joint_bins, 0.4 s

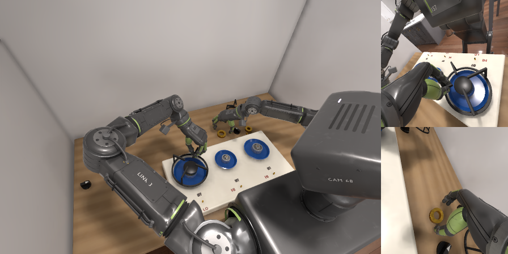R joints 67 43 -77 95 69 -52 7, 538 -127 48, 0 -1 -100, 71 70 0, 66, tips 15 6 124, 24 87 125, 6 88 125, -10 40 66, -22 39 60. L joints 106 34 -113 94 143 -75 -86, 384 102 153, -10 6 -99, 67 74 -3, 0, tips 14 -39 124, 24 -52 126, 7 -54 124, -10 -43 56, -22 -42 51. Torso joints 452. Base. Camera -8 299 799, 61 -27 -74, -37 -93 3

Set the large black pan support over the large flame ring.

128 128 128 128 128 127 128 175 128 128 128 128 128 128 128 128 128 128 128 128 128 128 128 123 125 121 127 126 137 126 0 128 128 128 128 128 128 128 128 128 128 128 128 128 128 128 127 128 128 128
